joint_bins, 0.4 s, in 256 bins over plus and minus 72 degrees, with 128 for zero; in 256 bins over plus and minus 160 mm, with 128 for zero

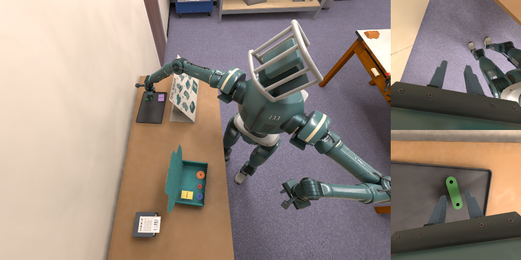R joints 80 84 -143 43 -38 34 -23, 224 -810 33, 12 -27 -96, -60 -78 14, 37. L joints 77 83 -69 136 -85 97 23, 303 308 256, 0 0 -100, -50 -87 0, 36. Torso joints 506. Base. Camera 638 70 1135, -34 -32 -88, -64 76 -3

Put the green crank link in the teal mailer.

106 125 148 123 130 129 126 87 128 127 128 128 128 129 129 84 127 128 128 128
